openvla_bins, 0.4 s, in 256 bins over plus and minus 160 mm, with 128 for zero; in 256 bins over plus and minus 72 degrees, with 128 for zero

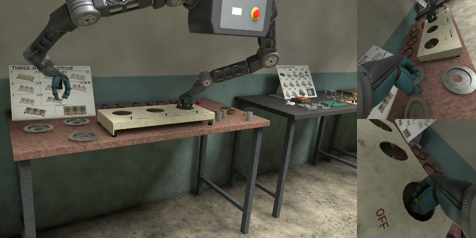R 36 -44 1766, -6 96 29, -92 -16 35, 19, tips 15 30 124, 24 64 125, 6 64 125, -10 40 66. L -531 -102 1385, -5 96 27, -47 21 -86, 27, tips 15 -26 125, 24 -68 125, 6 -68 125, -10 -40 66. Base. Camera 490, 6 -96 -27

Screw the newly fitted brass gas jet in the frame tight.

129 128 127 130 84 115 52 128 128 128 128 128 128 128 128 128 128 128 128 128 128 128 128 128 128 72 128 128 128 128 128 128 128 128 128 128 128 128 128 128 128
